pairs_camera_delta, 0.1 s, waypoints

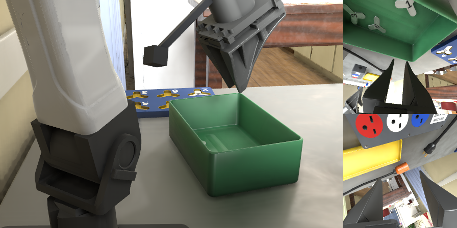R 566 -83 581, -42 51 75, -91 -16 -39, 75. L 90 -45 564, 45 72 53, -45 -33 83, 23. Camera 267, -1 -92 -38

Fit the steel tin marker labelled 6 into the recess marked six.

R: position x=+0 y=+0 z=+0 | L: position x=+5 y=+7 z=-23 rotation rx=+0.1 ry=+1.3 rz=+0.5
